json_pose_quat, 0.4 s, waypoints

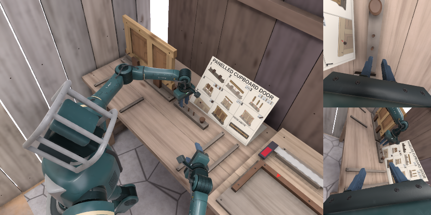R 462 10 223, 17 87 -46, 53 32 79, 67. L 541 402 85, 5 2 -100, -93 -37 -5, 26. Base. Camera 206 -525 1170, 14 64 -75, 98 -21 1
{"right": {"position": [0.462, 0.010, 0.223], "rotation": [0.076, -0.280, -0.808, -0.513], "gripper": 0.067}, "left": {"position": [0.541, 0.402, 0.085], "rotation": [0.023, -0.828, 0.560, -0.013], "gripper": 0.026}, "base": [0.000, 0.000, 0.000]}

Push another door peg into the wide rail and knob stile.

{"right": {"position": [0.462, 0.010, 0.224], "rotation": [0.078, -0.276, -0.808, -0.515]}, "left": {"position": [0.572, 0.391, 0.088], "rotation": [0.053, -0.807, 0.583, 0.073]}, "base": [0.000, 0.000, -0.001]}
